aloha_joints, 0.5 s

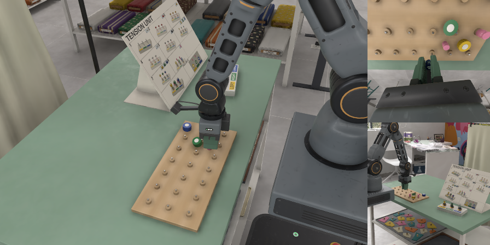R joints -5 26 135 1 19 -8, 374 31 81, 0 1 -100, 22 -98 -1, 12. Torso joints 496. Base. Camera 153 664 701, 33 -70 -63, -92 -40 -4
[-0.095, 0.456, 2.352, 0.019, 0.331, -0.145, 0.13, 0.496, 0.000, 0.000, 0.000]

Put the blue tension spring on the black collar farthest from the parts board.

[0.251, 0.447, 2.231, 0.008, 0.462, -0.481, 0.10, 0.496, 0.000, 0.000, 0.000]
